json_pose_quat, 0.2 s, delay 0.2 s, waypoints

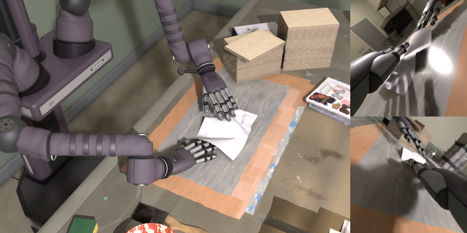R 702 -123 758, 10 33 -94, 28 90 34, 31, tips 61 118 83, 27 159 110, 4 171 116, -18 161 111, -41 133 100. L 674 152 786, 30 -20 -93, -66 67 -36, 31, tips 62 -118 83, 27 -159 110, 4 -170 116, -18 -161 111, -40 -133 100. Camera 1140 -851 1748, -40 63 -66, 87 49 -6
{"right": {"position": [0.702, -0.123, 0.758], "rotation": [0.026, 0.148, 0.973, 0.172], "gripper": 0.031, "thumb": [0.061, 0.118, 0.083], "index": [0.027, 0.159, 0.110], "middle": [0.004, 0.171, 0.116], "ring": [-0.018, 0.161, 0.111], "little": [-0.041, 0.133, 0.100]}, "left": {"position": [0.674, 0.152, 0.786], "rotation": [0.101, -0.379, 0.907, -0.154], "gripper": 0.031, "thumb": [0.062, -0.118, 0.083], "index": [0.027, -0.159, 0.110], "middle": [0.004, -0.170, 0.116], "ring": [-0.018, -0.161, 0.111], "little": [-0.040, -0.133, 0.100]}}

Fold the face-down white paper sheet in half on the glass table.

{"right": {"position": [0.702, -0.123, 0.759], "rotation": [0.026, 0.148, 0.973, 0.173], "index": [0.027, 0.158, 0.111], "ring": [-0.018, 0.162, 0.111], "little": [-0.041, 0.135, 0.097]}, "left": {"position": [0.676, 0.149, 0.762], "rotation": [0.135, -0.417, 0.886, -0.152], "gripper": 0.032, "ring": [-0.018, -0.160, 0.112], "little": [-0.041, -0.136, 0.096]}}
